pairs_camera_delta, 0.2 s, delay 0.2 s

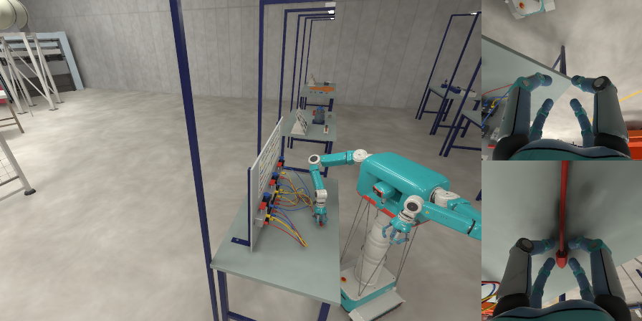R 567 440 1693, 5 97 25, 81 11 -57, 34, tips 0 -23 122, 22 0 122, 0 25 123, -24 0 123. L 741 384 1158, -18 88 45, 82 39 -42, 44, tips 0 28 123, 29 0 123, 0 -29 123, -29 0 123. Base. Camera 1230, -2 -88 -48

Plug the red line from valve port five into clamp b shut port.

R: position x=+1 y=+2 z=+1 rotation rx=+0.0 ry=+0.1 rz=-0.2 grip=-5 thumb thumb_x=+0 thumb_y=+2 thumb_z=+1 index index_x=-2 index_y=+0 index_z=+1 middle middle_x=+0 middle_y=-4 middle_z=+0 ring ring_x=+4 ring_y=+0 ring_z=+0 | L: position x=-1 y=+0 z=+0 grip=+1 thumb thumb_x=+0 thumb_y=+0 thumb_z=+0 index index_x=+0 index_y=+0 index_z=+0 middle middle_x=+0 middle_y=+0 middle_z=+0 ring ring_x=+0 ring_y=+0 ring_z=+0 | base forward=+0 left=+0 turn_left=+0.0
